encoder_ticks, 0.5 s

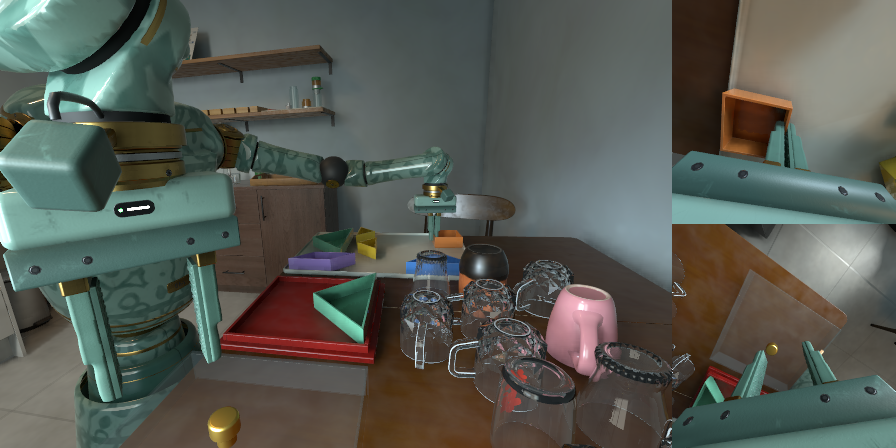R joints 135 52 -120 92 -105 101 -145, 564 -338 173, 0 -1 -100, -54 -84 1, 50. L joints 81 36 -35 40 88 -120 -43, 649 475 31, 0 0 -100, -96 -26 0, 3. Torso joints 187. Base. Camera 754 -465 310, -39 89 -25, 92 39 -5
3585,2642,686,3089,858,3202,401,50,2970,2455,1648,2500,3047,686,1562,3,187,0,0,2048

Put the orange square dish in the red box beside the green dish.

3585,2643,686,3089,858,3201,401,50,2974,2496,1664,2674,3218,469,1819,0,187,0,0,2048
